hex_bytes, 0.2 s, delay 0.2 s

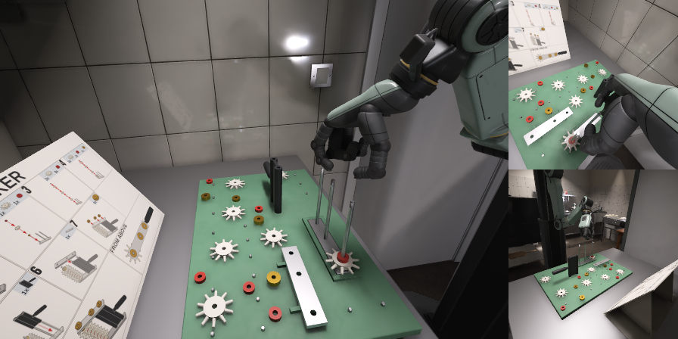R 149 210 371, -13 96 -25, -57 14 81, 26, tips 22 25 129, 22 87 131, 8 52 89, -13 48 80. Base. Camera 422, -2 46 89, 100 4 0

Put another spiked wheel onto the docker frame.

71CA2380F803807802C4E800800800800800800800800800800800800800800800
